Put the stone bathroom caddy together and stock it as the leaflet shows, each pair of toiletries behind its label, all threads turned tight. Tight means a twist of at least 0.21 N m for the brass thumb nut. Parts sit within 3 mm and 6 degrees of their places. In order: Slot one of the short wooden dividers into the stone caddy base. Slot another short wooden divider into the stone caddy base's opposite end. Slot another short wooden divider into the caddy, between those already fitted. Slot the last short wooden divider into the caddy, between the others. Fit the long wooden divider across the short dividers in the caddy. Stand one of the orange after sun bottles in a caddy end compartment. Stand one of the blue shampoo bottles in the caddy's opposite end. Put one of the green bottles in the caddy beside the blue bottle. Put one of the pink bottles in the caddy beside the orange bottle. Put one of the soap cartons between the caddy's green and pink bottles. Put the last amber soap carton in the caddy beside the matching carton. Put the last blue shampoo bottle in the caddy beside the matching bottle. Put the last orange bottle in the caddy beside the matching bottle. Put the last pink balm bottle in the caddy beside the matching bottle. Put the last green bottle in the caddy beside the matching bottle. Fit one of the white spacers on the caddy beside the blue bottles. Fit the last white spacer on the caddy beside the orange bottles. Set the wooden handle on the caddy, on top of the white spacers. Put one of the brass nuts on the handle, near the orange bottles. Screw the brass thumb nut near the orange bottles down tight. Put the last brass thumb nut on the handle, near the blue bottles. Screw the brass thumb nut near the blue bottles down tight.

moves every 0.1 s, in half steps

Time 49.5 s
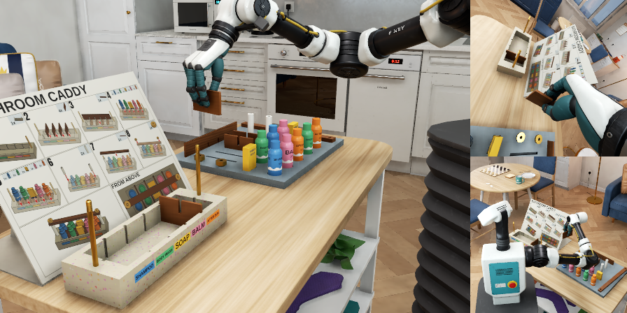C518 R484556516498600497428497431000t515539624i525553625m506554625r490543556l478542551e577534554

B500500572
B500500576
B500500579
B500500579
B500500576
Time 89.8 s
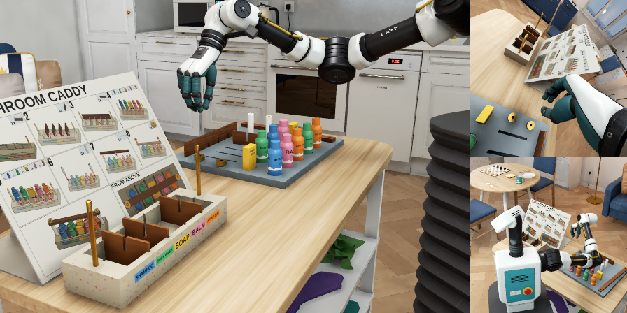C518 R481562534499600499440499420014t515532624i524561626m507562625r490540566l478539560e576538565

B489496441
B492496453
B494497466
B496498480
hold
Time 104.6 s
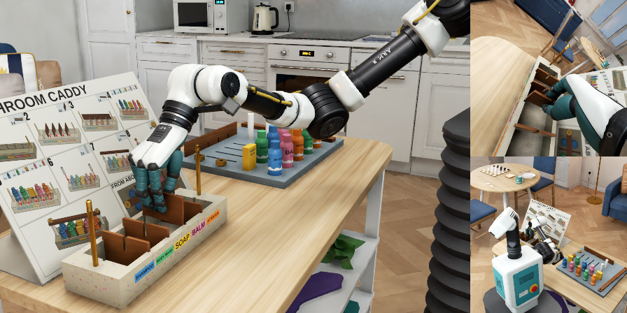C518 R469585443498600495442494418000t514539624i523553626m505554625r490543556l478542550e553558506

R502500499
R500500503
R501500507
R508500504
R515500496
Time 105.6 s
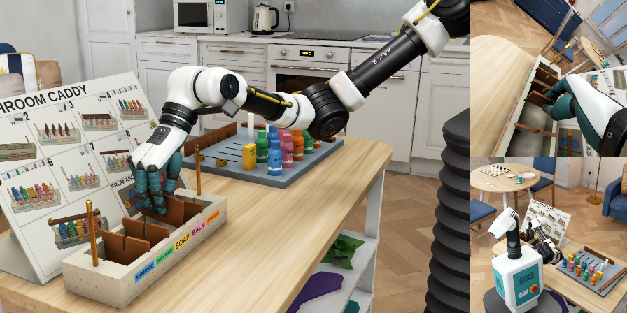C518 R469586443498600495443494418000t514539624i523553626m505554625r490543556l478542550e553558505

hold
hold
R501498504
R498496507503500500500
hold
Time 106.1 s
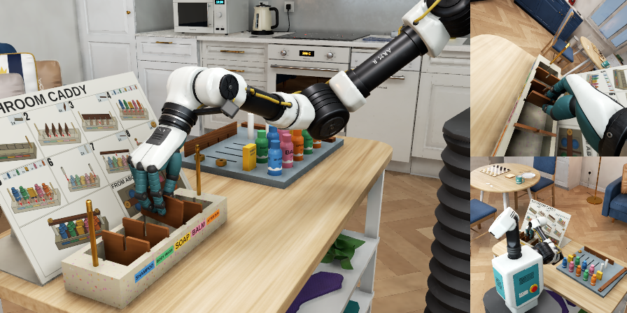C518 R468586444498600495442495418000t514539624i523553626m505554625r490543556l478542550e553558505

hold
R508504501
R510508500
R510510500
R508510501
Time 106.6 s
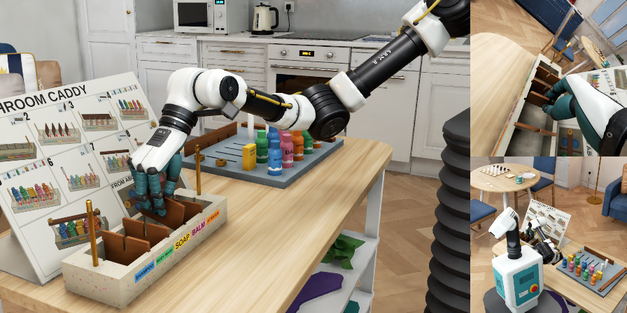C518 R469587444498600496443495418000t514539624i523553626m505554624r490543556l478542550e554559505

R507508502t502521491m500491495
hold
R504502502
hold
hold
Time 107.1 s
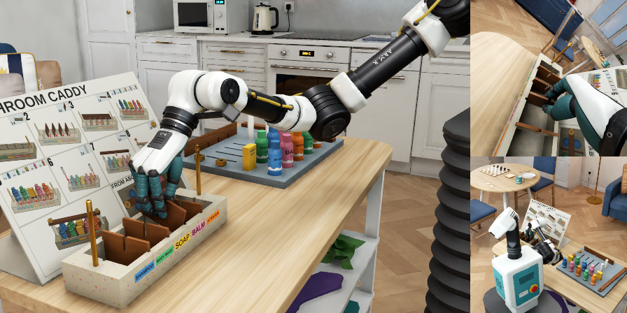C518 R469588444497600496443495418000t514539624i523553626m506554624r490543555l478542550e554559505

R504494502
R505486504
R504478502
R506476501499500498500
R506480501
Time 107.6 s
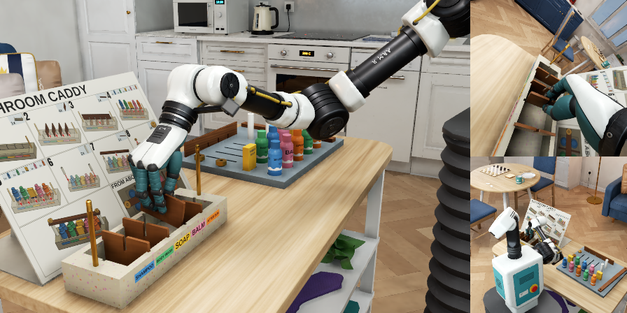C518 R469586444498600496443495418000t514539624i523553626m506554624r490543556l478542550e553558505

R506486501
R504492502
R504494502
hold
hold
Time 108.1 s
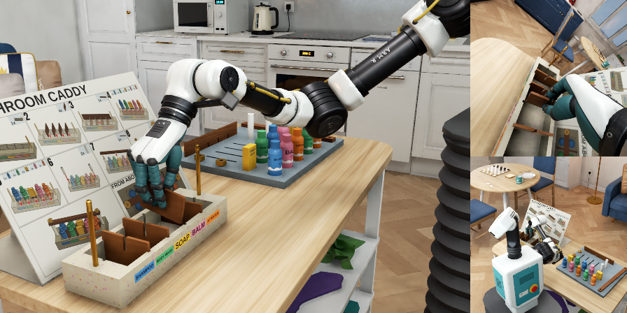C518 R469583443499600495443495418000t514539624i523553626m506554624r490543556l478542550e552557505

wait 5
R505502504498500497500
R504504505495498491500
R502506506493498488500m500491496
R502504506493498488500
R503504508494498492500
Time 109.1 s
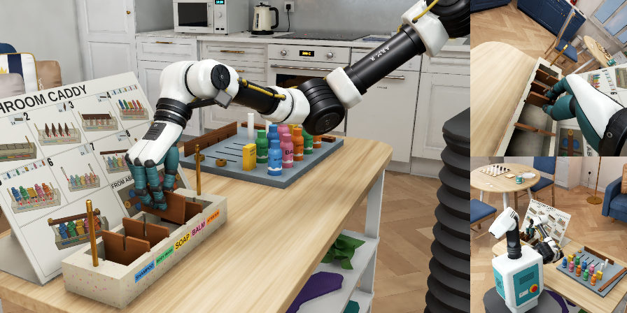C518 R469584444506599491443496418000t514539624i523553626m506555625r490543556l478542550e551555505

hold
R504502502
R503500498
R506500501
R508500507
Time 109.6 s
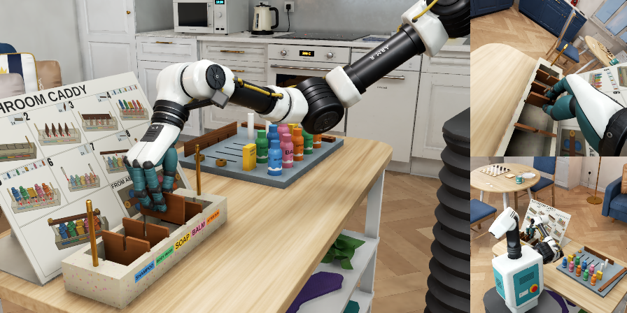C518 R469585444508599490444496417000t514539624i523552626m506555625r490543556l478542550e551555505

R506500505
R503500500
R503500500
R506500505
R506500505
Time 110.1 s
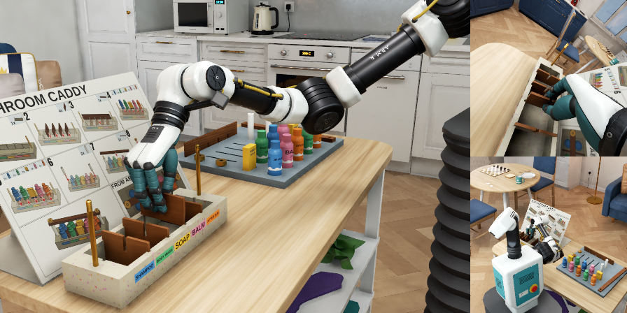C518 R469585444508599490444496417000t514539624i523553626m506555625r490543556l478542550e551555506

R503500500
R500500503t504521491
R501498507
R506498505
R513500497
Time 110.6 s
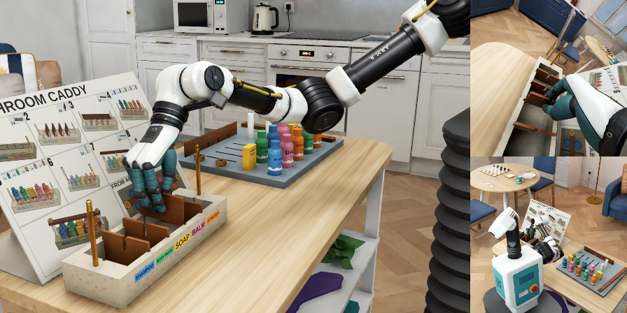C518 R468586444508599490444496417000t514539624i523553626m506555625r490543556l478542550e551555505

R509500498
R504502505
R502506506
R505506504
R507504502
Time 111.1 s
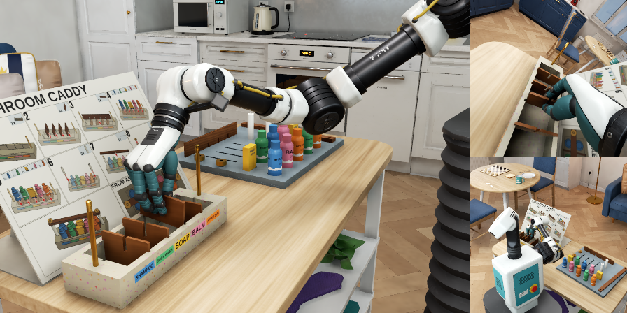C518 R469587444508599490444496417000t514539624i523553626m506555625r490543555l478542550e551555505

hold
hold
R505502504
R505504504
R505508504
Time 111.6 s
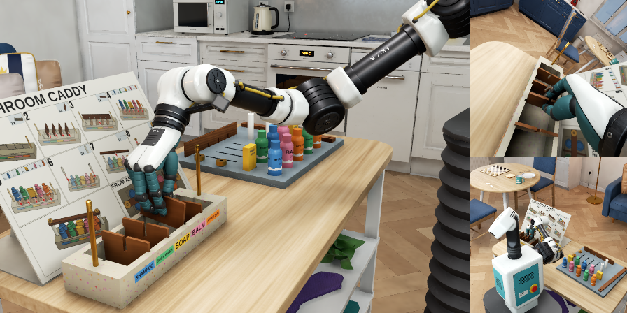C518 R469587444507599490444495417000t514539624i523553626m506555625r490543555l478542550e551555505

R505512504
hold
hold
hold
hold
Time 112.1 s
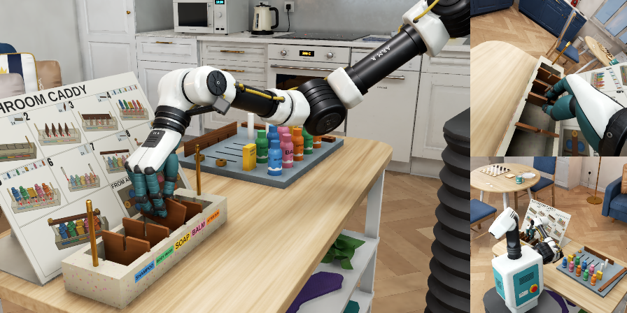C518 R469588443507599490444495417000t514539624i523553626m506554624r490544555l478542550e551556505

hold
R505498506
R505490506
R505482506
R505478504
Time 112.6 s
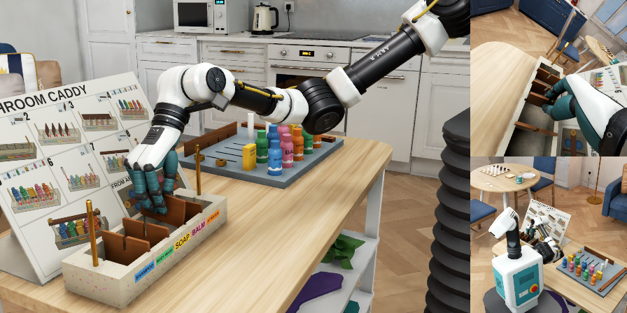C518 R469586444508599490444496417000t514539624i523553626m506554625r490544556l478542550e551555505

R507480502
R507484502
hold
R502494503
hold
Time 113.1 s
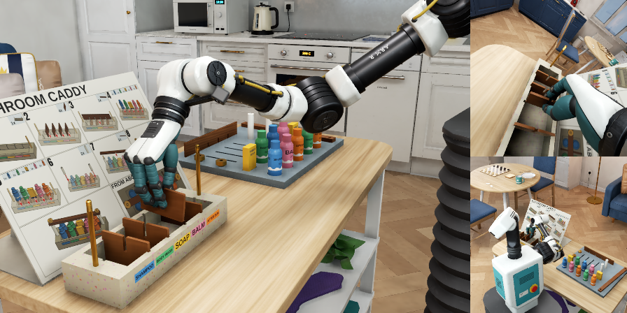C518 R469583444508599490444496417000t514539624i523553626m506554625r490544556l478542550e550554506

hold
hold
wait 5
R505504504499502496500
R505508504498502494500
R506508505
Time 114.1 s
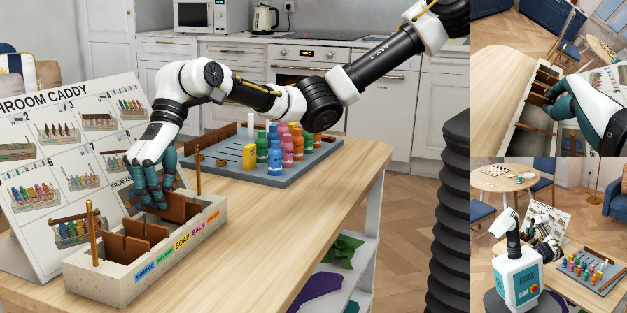C518 R469584444511599489444497418000t514539624i523553626m506554625r490544556l478542550e550554505

R505502506499500498500
R504500505
R503500500
R506500501
R506500505
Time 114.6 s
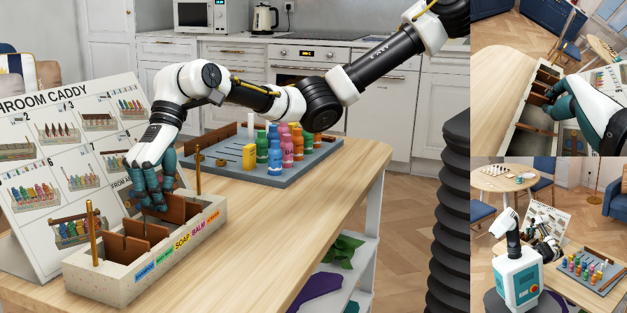C518 R469585444512599489444497417000t514539624i523553626m506554625r490544556l478542550e550554505

R506500505
R503500500
R504500502
R506500505
R506500505
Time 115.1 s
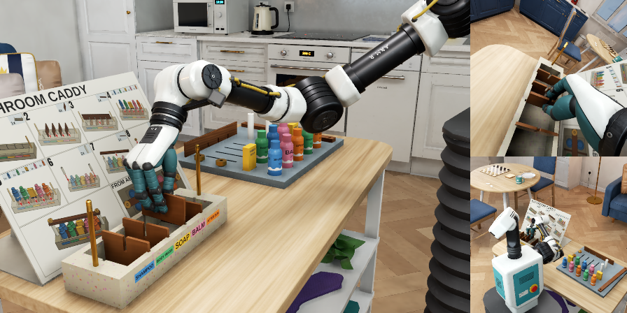C518 R469586444511599489444497417000t514539624i523553626m506554625r490544556l478542550e550554505

R503498500
R500498503
R502498509
R509500505
R514500499
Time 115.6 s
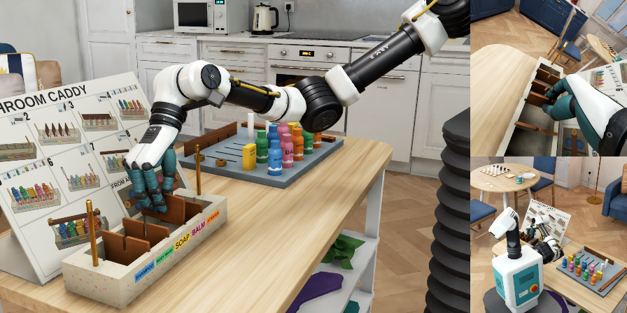C518 R469586444511599489444497417000t514539624i523553626m506555625r490544556l478542550e550554505

R507500499
R501502504
R504504505
R505506504
hold
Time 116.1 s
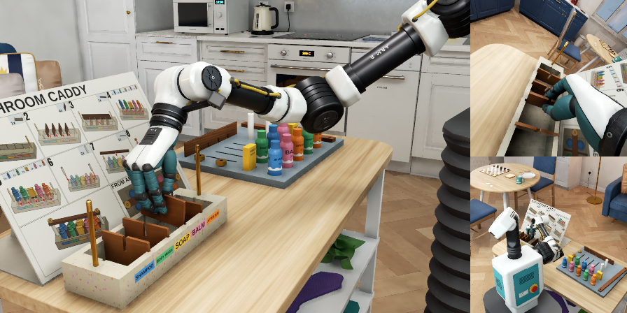C518 R469586444511599489444497417000t514539624i523553626m506554625r490544555l478542550e550554505

hold
R505504504
hold
hold
R511502501t505521491i498488495
R513498500
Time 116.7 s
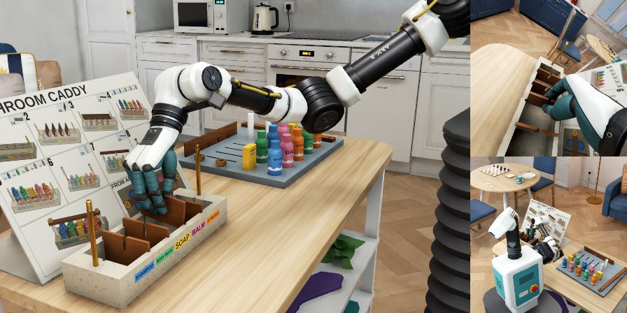C518 R469586444511599489444497417000t514539624i523553626m506554625r490544555l478542550e550555505

R513498500
hold
R508502501
R505508504
R505512504
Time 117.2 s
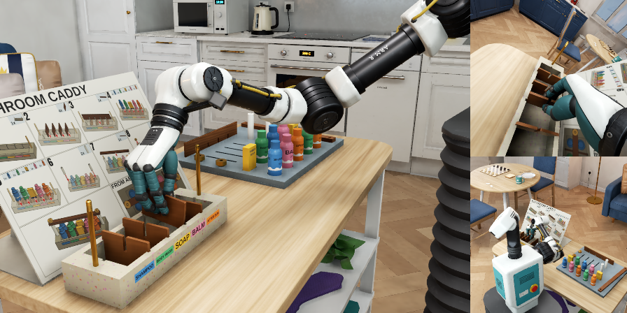C518 R469587444511599489444497417000t514539624i525552626m506554625r490544555l478542550e551555505

R505514504
R504514502
hold
R505514504
hold
hold
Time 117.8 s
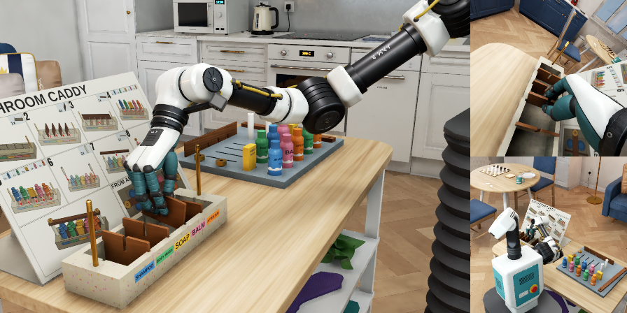C518 R469587444510599489444496417000t515538624i525552626m506553624r490544555l478542550e550555504

R506504505
R506496505499502496500
R505490504
R505486504498502497500
R505486504
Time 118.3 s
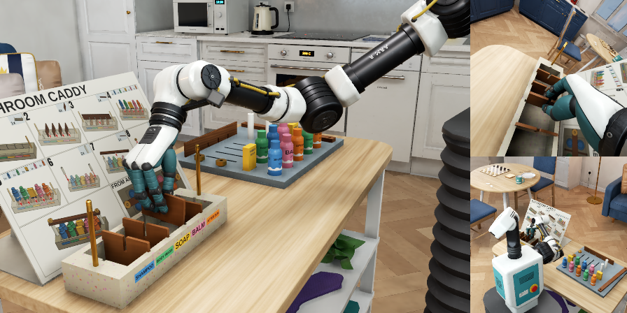C518 R469586444512599488443497418000t515539624i525552626m506554625r490544555l478542550e550554505

hold
hold
hold
hold
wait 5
R504498505501498502500
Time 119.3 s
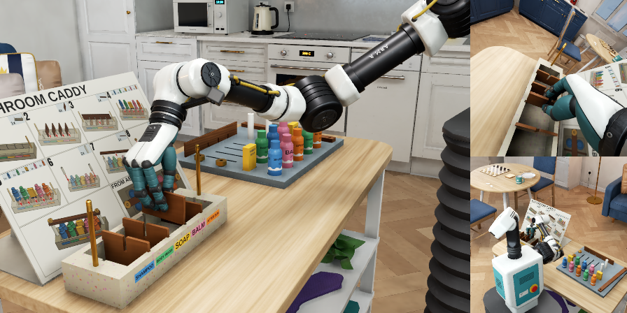C518 R469585444512598488443497418000t515539624i525552626m506554625r490544555l478542550e550554505

R502496503
R504498505
hold
R505502504
R502500499
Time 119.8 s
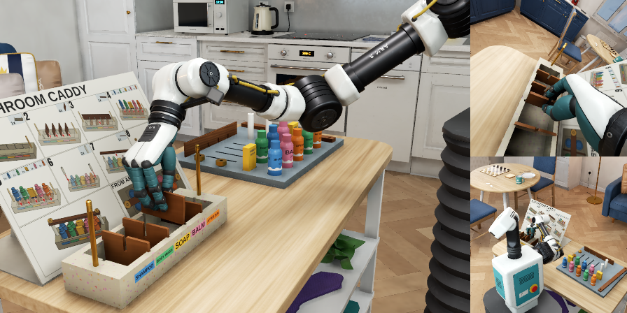C518 R468585444512599488444497417000t515539624i525552626m506554625r490544555l478542550e550553505

R504500502t506522491i496488495
R508500507
R506500505
R503500500
R504498502
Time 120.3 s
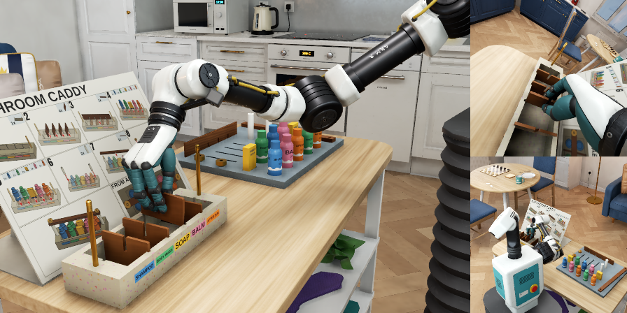C518 R468586444512599488444497417000t515539624i524552626m506554625r490544555l478542550e550554504

R508500507
R506500505
R503500500
R500498503
R501498507
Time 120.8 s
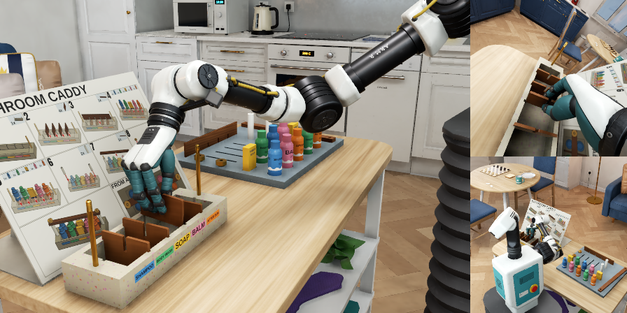C518 R468586444512599488444497417000t515539624i524552626m506554625r490544555l478542550e550554504

R508498504
R513498497
R510498500
R502500506
R502504506
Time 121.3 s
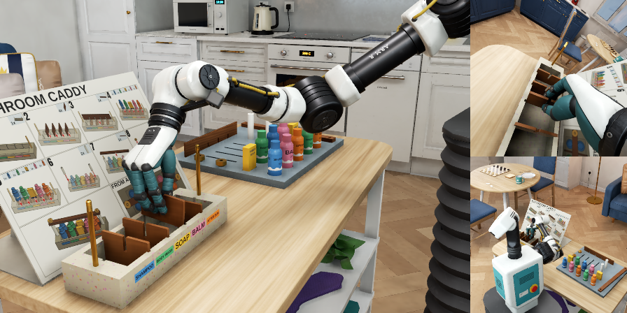C518 R468586444512599488444497417000t515539624i524552626m506554625r490544555l478542550e550554504

R505506504
hold
hold
hold
R511500501
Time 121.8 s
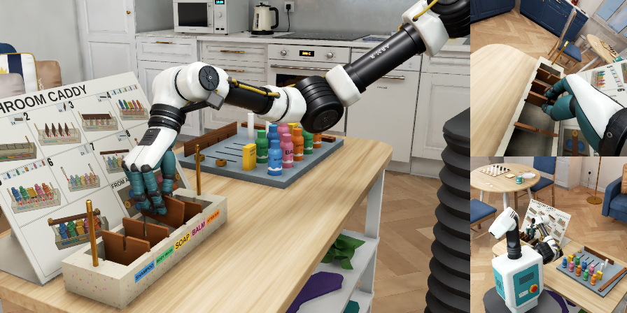C518 R468587444512599488444497417000t515539624i524553626m506554624r490544555l478542550e550554504

R514500499
hold
hold
R507504502
R504508505
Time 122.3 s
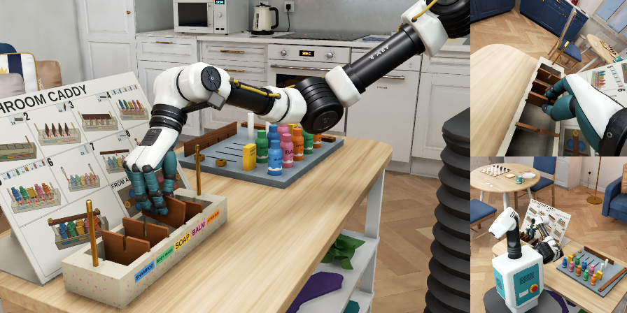C518 R469587444512599488444497417000t515539624i524553626m506554624r490544555l478542550e550554505

R504512505
R504514505
hold
R505514504499500498500
Rt504522491m499493497
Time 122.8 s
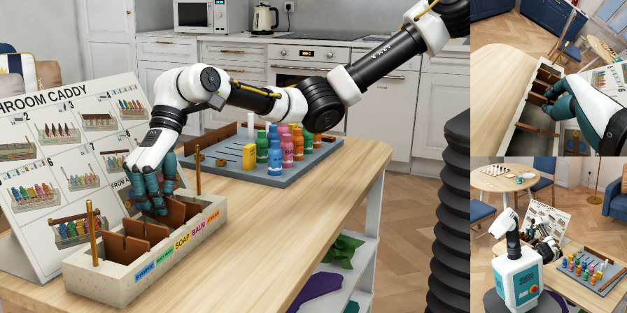C518 R469587444511599488444496417000t516538624i524552626m506553624r490544555l478542550e550554504

hold
hold
R504504505
R504496505
R502492506499502496500
R504488505
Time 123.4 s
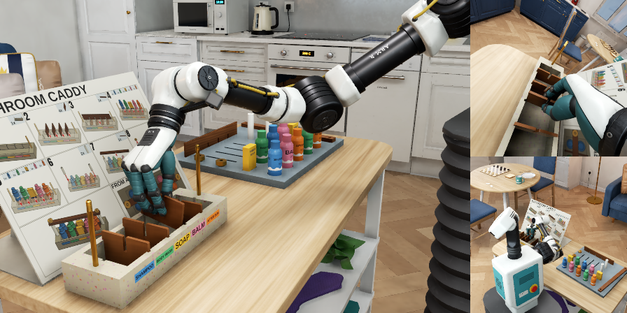C518 R468586444513598488444497417000t515539624i524553626m506554625r490544555l478542550e550554504

R505488504
R507490502
hold
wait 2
R505496504
hold
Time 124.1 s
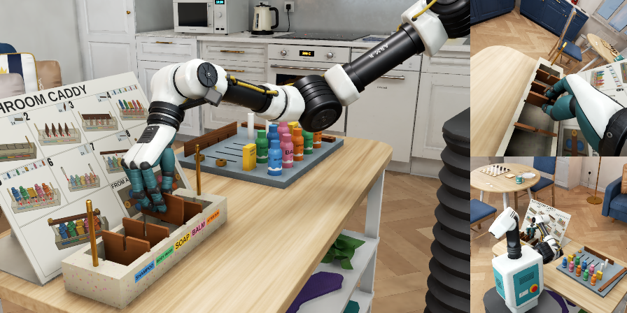C518 R468585444513598488444497417000t515539624i524553626m506554625r490544555l478542550e549553504

R505496504500498500500
R505492504497498500500
R506490501496496498500
R506488501494496499500
R506486501494496499500
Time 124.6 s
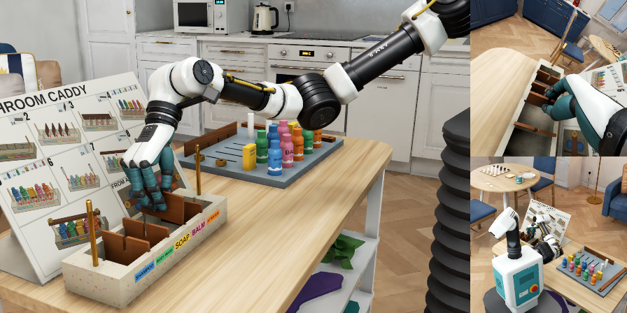C518 R468585444516598486446496416000t515539624i524553626m506554625r490544555l478542550e549552504

R507486502494496499500
R507484499494496499500
R507484499494496499500t503522491i496487494m500491495
R506484498496496501500
R507486499497496500500
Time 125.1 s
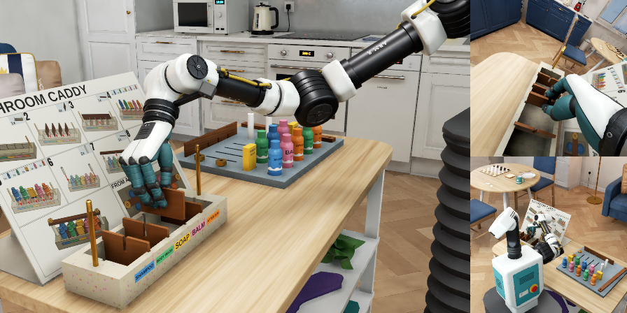C518 R468583444519597482448495415000t515539624i524552626m507554625r490544555l478542550e547550505

hold
hold
R508486497
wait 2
R506486498498498504500
R507488499
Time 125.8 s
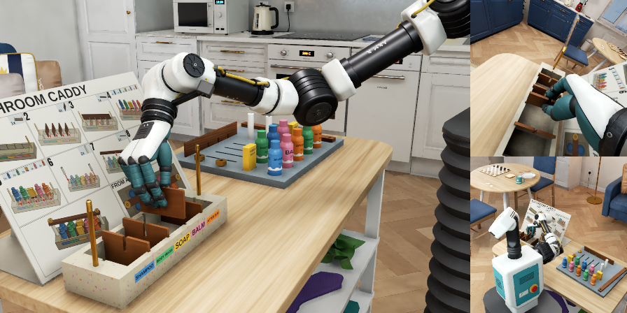C518 R468583444521596482449495414000t514539624i523552626m507554625r490544555l478542550e547550504

R509494498499502506500
R510498497501506507500
R512498499
R510494503i497488495
R506494501
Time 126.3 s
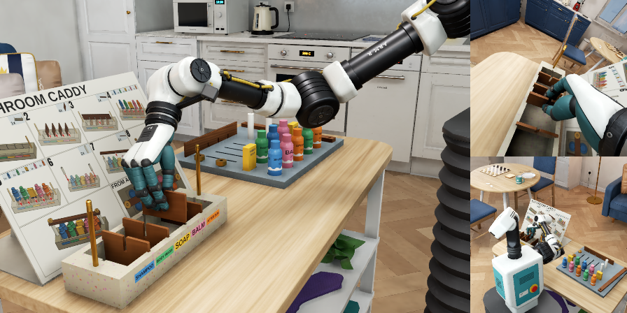C518 R469585444518597482447494415000t514539624i523553626m507554625r490544555l478542550e548551506

R504492495
R505492496
R508494504
R507494502
R505492496
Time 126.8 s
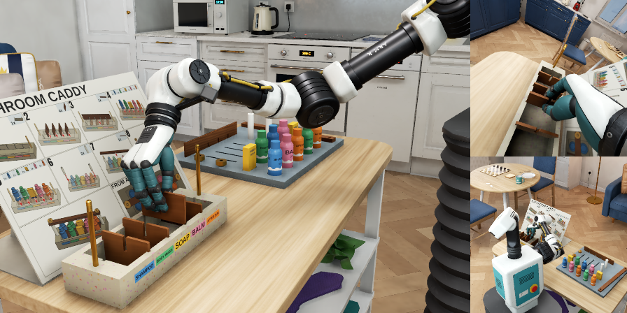C518 R469585444519597482447494415000t514539624i523553626m507554625r490544555l478542550e548552505

R508490497
R510492503
R507492502
R503490498
R502490499
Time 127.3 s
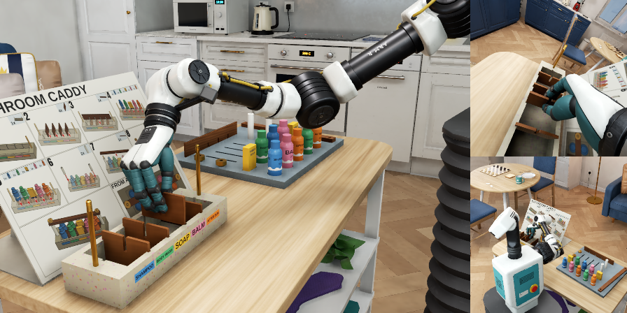C518 R469585443519597482447494415000t514539624i523553626m507554625r490544555l478542550e548552505

R502490503
R508492501
R515494496
R512494496
R503492500
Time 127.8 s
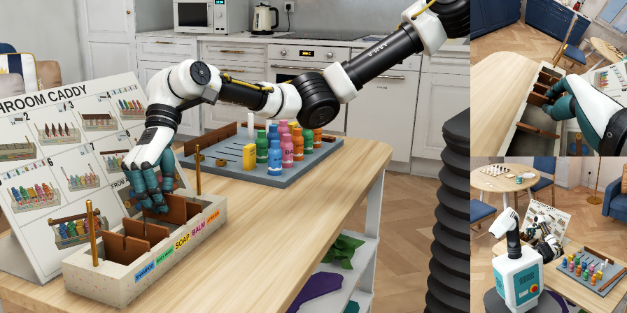C518 R469586443518597482447494415000t514539624i523553626m507554625r490544555l478542550e548552505

R503494500
R507496499
hold
hold
hold
